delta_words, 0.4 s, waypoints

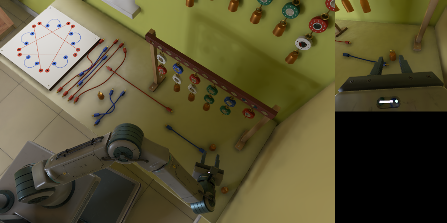R 169 1060 207, 25 51 82, 96 0 -30, 43. Base. Camera 1131, -1 93 36, 100 1 0

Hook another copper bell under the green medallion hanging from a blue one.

R right 7 down 12 away 6 tipaway 0 B500500500
